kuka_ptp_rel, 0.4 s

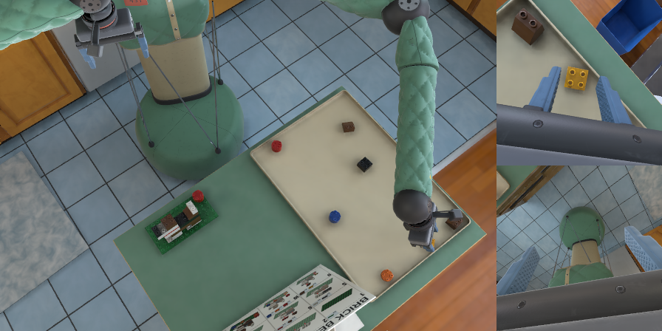R joints 116 40 -75 125 -56 103 -89, 490 -81 450, 0 0 -100, 0 -100 0, 110. L joints 94 51 -107 72 66 -73 86, 972 602 52, 26 42 -87, 85 -52 0, 47. Torso joints 660. Camera 1204 79 1335, -40 7 -91, 22 97 -3

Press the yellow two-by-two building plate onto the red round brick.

L: PTP_REL {A1 -0.63, A2 -0.57, A3 -1.59, A4 -0.70, A5 0.28, A6 1.59, A7 1.23}
